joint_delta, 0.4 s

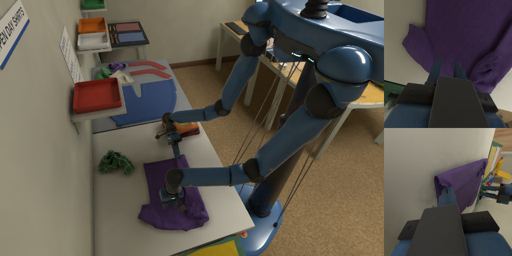R joints 24 8 68 45 -99 146, 437 -201 29, -1 77 -64, -15 63 76, 3. L joints -14 17 76 1 -84 -76, 561 93 57, 14 -5 -99, -99 0 -14, 33. Torso joints 751. Base. Camera 650 606 1023, -25 -69 -68, -95 32 3

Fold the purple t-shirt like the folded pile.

R500501499500500500497 L475375686495451531503 B500500500
